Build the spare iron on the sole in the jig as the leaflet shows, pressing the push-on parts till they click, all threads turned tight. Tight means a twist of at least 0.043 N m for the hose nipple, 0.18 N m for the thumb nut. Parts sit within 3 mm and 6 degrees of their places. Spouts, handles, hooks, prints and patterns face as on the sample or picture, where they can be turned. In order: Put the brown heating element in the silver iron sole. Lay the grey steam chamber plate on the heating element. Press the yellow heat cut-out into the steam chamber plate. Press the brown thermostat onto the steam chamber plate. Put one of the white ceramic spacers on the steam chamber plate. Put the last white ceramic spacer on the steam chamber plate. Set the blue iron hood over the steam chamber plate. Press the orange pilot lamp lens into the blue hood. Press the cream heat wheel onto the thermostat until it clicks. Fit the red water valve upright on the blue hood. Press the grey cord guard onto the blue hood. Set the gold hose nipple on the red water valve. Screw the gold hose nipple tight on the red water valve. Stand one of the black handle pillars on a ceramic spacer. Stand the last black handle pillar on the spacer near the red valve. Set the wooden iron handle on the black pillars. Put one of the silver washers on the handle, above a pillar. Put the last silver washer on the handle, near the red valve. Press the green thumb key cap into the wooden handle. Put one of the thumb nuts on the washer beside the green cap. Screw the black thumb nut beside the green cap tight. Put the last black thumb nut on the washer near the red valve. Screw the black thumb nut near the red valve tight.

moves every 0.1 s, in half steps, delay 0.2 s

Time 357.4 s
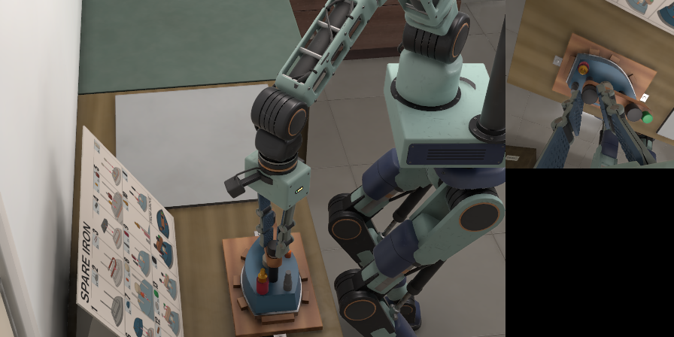C542 R510757499499600500442499582025e562651560

R500500500500604500500
R500500500498604500500
R500500500498604500500e524504482
R500500500500606500500
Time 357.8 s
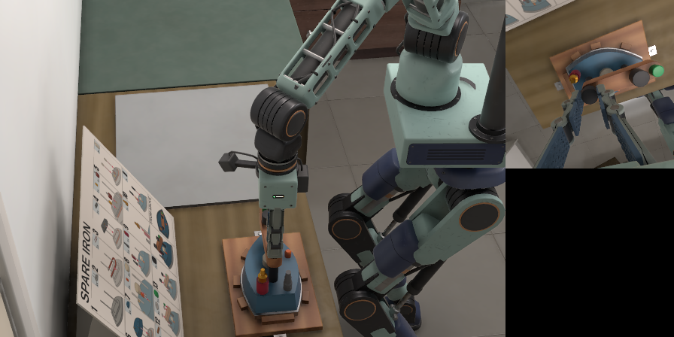C542 R510757499500600500515500599025e566652557

R500500500500604500500
R500500500500606500500
R500500500500606500500
R500500500500604500500
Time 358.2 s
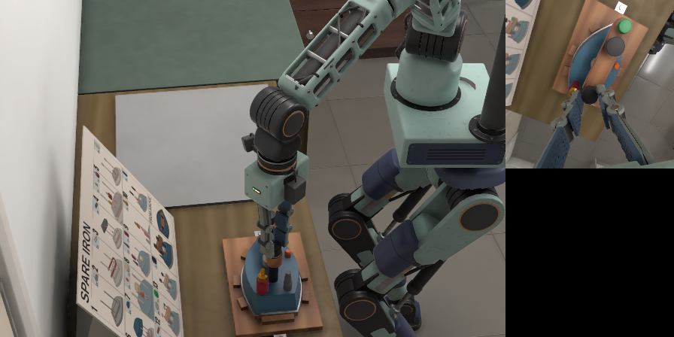C542 R510758499500600500581500559025e570653553

R500500500500602500500
R500500500500604500500
R500500500500604500500
R500500500500582500500
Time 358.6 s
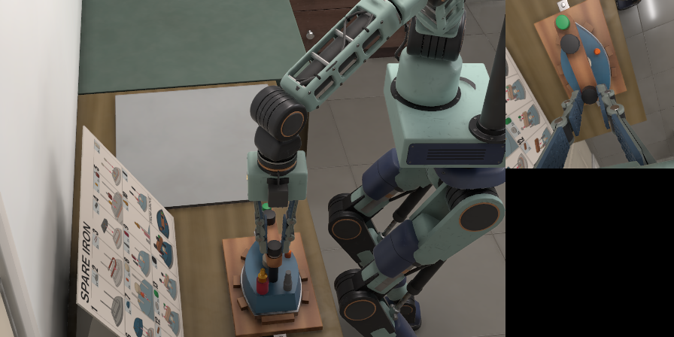C542 R510758499500600500599500485025e575655549

R500500500500538500500
hold
hold
R500500500500500500510
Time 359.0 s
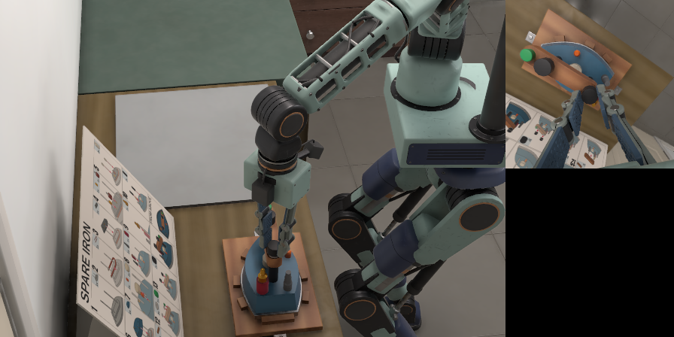C542 R510758499500600500581500442025e577656547

R500500500500500500508
hold
hold
R500500500500492500500
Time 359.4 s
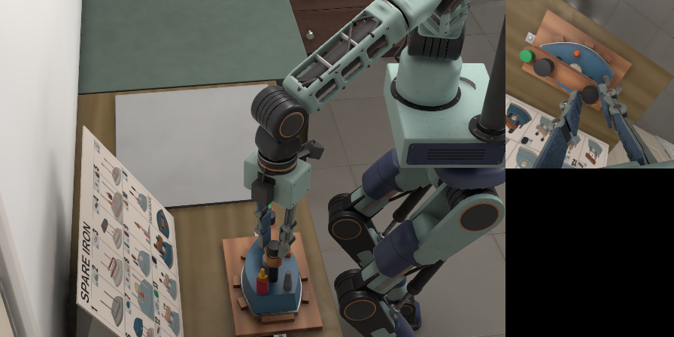C542 R510757499500600500581500442033e577656547

R500500500500456500500e496498502
R500500500500418500500
R500500500500400500500
R498500500500396500500
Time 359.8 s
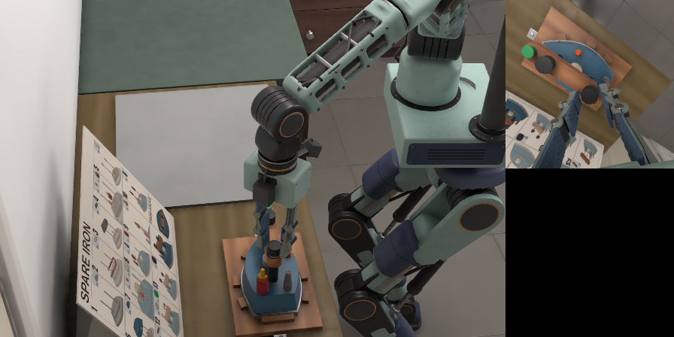C542 R510758499500600500592500461033e576656548

R500500500500394500500
R500500500500396500500
R500500500500398500500
R500498500500396500500
